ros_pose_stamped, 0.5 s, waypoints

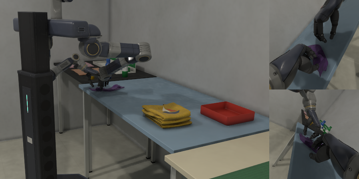R 419 52 48, 28 32 -91, 61 67 42, 20, tips 15 29 124, 21 64 125, 4 65 125, -13 65 122, -28 67 109. L 462 156 38, 12 -16 -98, -58 79 -20, 25, tips 15 -28 124, 21 -68 125, 4 -68 125, -12 -68 122, -28 -70 109. Base. Camera -1016 -1417 564, 75 61 -25, 64 -77 2
right_pose: {position: {x: 0.4187, y: 0.0524, z: 0.0479}, orientation: {x: 0.351, y: 0.911, z: 0.203, w: 0.077}}
right_gripper: {position: 0.0203}
right_thumb: {thumb_x: 0.0152, thumb_y: 0.0293, thumb_z: 0.1244}
right_index: {index_x: 0.0210, index_y: 0.0645, index_z: 0.1252}
right_middle: {middle_x: 0.0041, middle_y: 0.0648, middle_z: 0.1255}
right_ring: {ring_x: -0.0128, ring_y: 0.0649, ring_z: 0.1219}
right_little: {little_x: -0.0276, little_y: 0.0668, little_z: 0.1093}
left_pose: {position: {x: 0.4620, y: 0.1559, z: 0.0381}, orientation: {x: -0.308, y: 0.946, z: -0.095, w: 0.030}}
left_gripper: {position: 0.0254}
left_thumb: {thumb_x: 0.0153, thumb_y: -0.0276, thumb_z: 0.1243}
left_index: {index_x: 0.0209, index_y: -0.0676, index_z: 0.1252}
left_middle: {middle_x: 0.0042, middle_y: -0.0683, middle_z: 0.1251}
left_ring: {ring_x: -0.0124, ring_y: -0.0678, ring_z: 0.1217}
left_little: {little_x: -0.0279, little_y: -0.0701, little_z: 0.1092}
base: {forward: 0.0000, left: 0.0000, turn_left: 0.000}

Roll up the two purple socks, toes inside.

right_pose: {position: {x: 0.4191, y: 0.0524, z: 0.0480}, orientation: {x: 0.351, y: 0.911, z: 0.203, w: 0.077}}
right_gripper: {position: 0.0210}
right_thumb: {thumb_x: 0.0149, thumb_y: 0.0282, thumb_z: 0.1244}
right_index: {index_x: 0.0212, index_y: 0.0647, index_z: 0.1257}
right_middle: {middle_x: 0.0041, middle_y: 0.0649, middle_z: 0.1255}
right_ring: {ring_x: -0.0127, ring_y: 0.0650, ring_z: 0.1211}
right_little: {little_x: -0.0278, little_y: 0.0664, little_z: 0.1095}
left_pose: {position: {x: 0.4585, y: 0.1605, z: 0.0228}, orientation: {x: -0.307, y: 0.941, z: -0.134, w: 0.044}}
left_gripper: {position: 0.0259}
left_thumb: {thumb_x: 0.0151, thumb_y: -0.0259, thumb_z: 0.1238}
left_index: {index_x: 0.0209, index_y: -0.0674, index_z: 0.1257}
left_middle: {middle_x: 0.0041, middle_y: -0.0674, middle_z: 0.1255}
left_ring: {ring_x: -0.0124, ring_y: -0.0677, ring_z: 0.1217}
left_little: {little_x: -0.0278, little_y: -0.0699, little_z: 0.1092}
base: {forward: 0.0002, left: 0.0001, turn_left: 0.000}
